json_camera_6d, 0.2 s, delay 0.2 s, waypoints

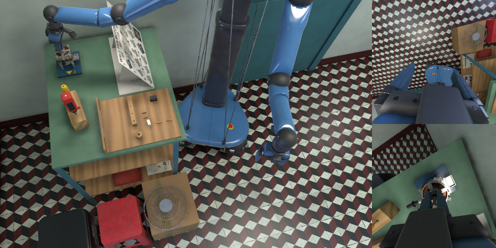R -660 -402 1533, -24 44 87, 5 -89 46, 17. L 362 155 1287, -4 46 89, -99 -15 3, 94. Base. Camera 1356, 4 -46 -89
{"right": {"position": [-0.660, -0.402, 1.533], "rotation": [-0.970, -0.151, -0.191, 0.048, -0.887, 0.458], "gripper": 0.017}, "left": {"position": [0.362, 0.155, 1.287], "rotation": [-0.148, 0.876, -0.459, -0.988, -0.150, 0.032], "gripper": 0.094}, "base": [0.000, 0.000, 0.000]}

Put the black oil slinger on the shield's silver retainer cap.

{"right": {"position": [-0.660, -0.401, 1.535], "rotation": [-0.969, -0.159, -0.187, 0.057, -0.887, 0.459], "gripper": 0.036}, "left": {"position": [0.361, 0.155, 1.287], "rotation": [-0.148, 0.876, -0.459, -0.988, -0.150, 0.032], "gripper": 0.094}, "base": [0.000, 0.000, 0.000]}
